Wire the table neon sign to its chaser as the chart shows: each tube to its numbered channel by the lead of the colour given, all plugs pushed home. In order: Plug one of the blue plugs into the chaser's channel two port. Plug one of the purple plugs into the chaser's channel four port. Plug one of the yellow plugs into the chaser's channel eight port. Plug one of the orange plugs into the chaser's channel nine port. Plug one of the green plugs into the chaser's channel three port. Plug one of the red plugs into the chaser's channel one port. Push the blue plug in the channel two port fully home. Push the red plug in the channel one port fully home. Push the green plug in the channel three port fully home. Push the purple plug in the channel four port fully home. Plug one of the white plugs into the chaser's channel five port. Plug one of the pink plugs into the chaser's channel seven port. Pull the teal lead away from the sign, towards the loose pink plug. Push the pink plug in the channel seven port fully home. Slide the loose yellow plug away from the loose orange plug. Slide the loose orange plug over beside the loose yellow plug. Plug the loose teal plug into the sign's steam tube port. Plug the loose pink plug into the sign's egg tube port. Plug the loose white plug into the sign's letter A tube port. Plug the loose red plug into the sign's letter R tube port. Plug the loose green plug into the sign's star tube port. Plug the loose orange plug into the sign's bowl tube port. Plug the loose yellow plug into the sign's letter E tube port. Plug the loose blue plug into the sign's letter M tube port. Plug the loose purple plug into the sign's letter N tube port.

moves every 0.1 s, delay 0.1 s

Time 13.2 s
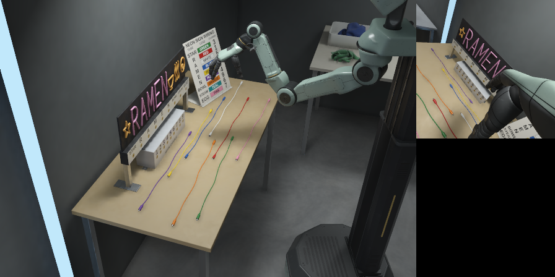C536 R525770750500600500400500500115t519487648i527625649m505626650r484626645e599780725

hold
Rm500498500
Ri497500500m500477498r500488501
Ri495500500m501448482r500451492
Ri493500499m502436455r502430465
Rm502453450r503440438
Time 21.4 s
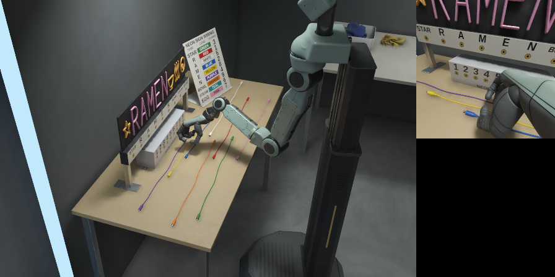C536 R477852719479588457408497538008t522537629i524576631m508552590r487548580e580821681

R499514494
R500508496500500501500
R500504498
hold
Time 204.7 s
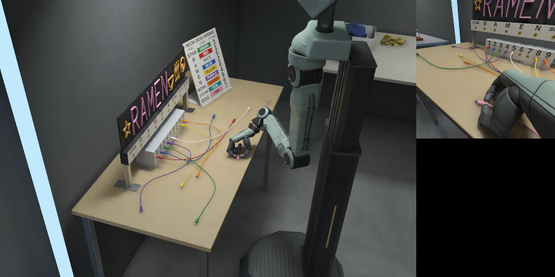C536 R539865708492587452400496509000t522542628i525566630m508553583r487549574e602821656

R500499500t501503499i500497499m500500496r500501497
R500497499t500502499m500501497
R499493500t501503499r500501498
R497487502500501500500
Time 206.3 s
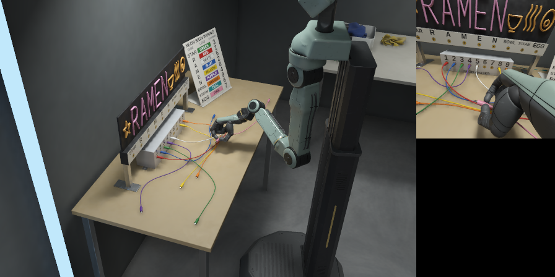C536 R514849726465587466420492559000t523542629i525566631m508554576r486551568e602821658

R483497510502518501500
R483497510502518502500
R484497510503518501500
R485497509503518501500
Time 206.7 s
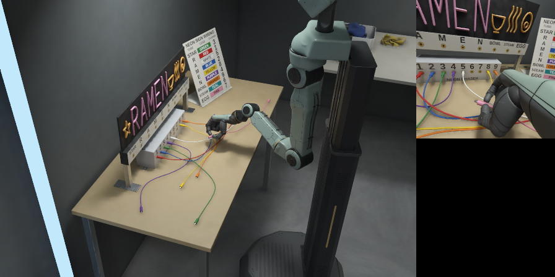C536 R505847731456587478439489578000t522542629i525566631m508554576r486551568e604821657

R485498509502518501500
R485498509502517501500
R485497508503517500500
R485497508503518500500
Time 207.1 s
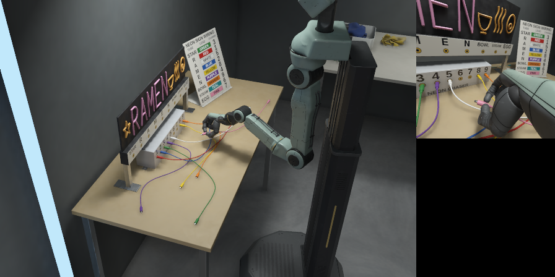C536 R498846736451587493462486591000t522542629i525566631m508554576r486551568e605821658

R485498508502518500500
R486498508502517500500
R486497508502517500500
R485499507502518500500
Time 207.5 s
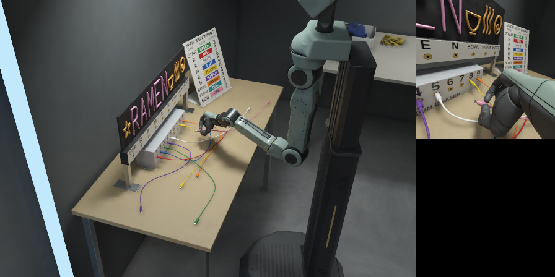C536 R492845740452587509487483598000t522542629i525566631m508554576r486551568e601821663

R485500507502518500500
R485500508502517499500
R486501508502517499500
R486503507502517499500
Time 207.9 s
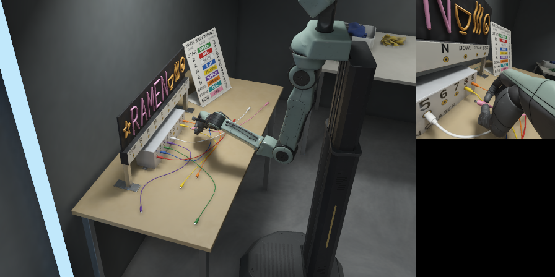C536 R486845744456587524514480597000t522542629i525566631m508554576r486551568e590821668

R485505507501515499500
R484508507501512499500
R485512506501509499500
R486513505500505500500t501505497i501495497
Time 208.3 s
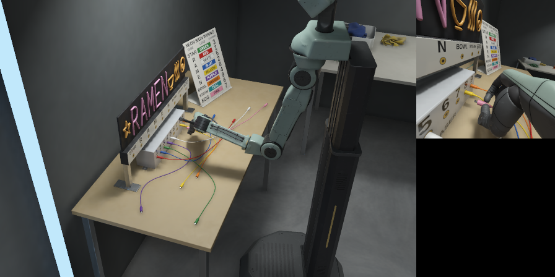C536 R479848748463586535534478591000t522542629i525566631m508554576r486551568e576819672

R489512504500502500500t501503498i501497498
R493509504t501504498i501496498
R496505502i501497498m500500501
Rr500500501
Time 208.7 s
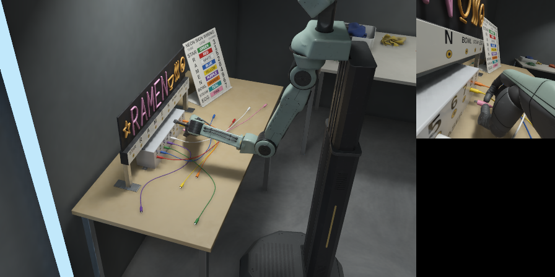C536 R475852750465586536537477590000t523542628i525566631m508554576r486551568e569817673

Ri500497498m500500502
Rr500499502
R500500500
hold
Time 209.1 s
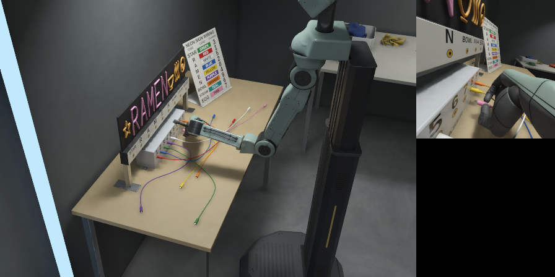C536 R475853749465586536537477590000t523542628i525566631m508553578r486551569e569817674

R498500501
R495499502
R492499503499500499500
R488500504499501498500
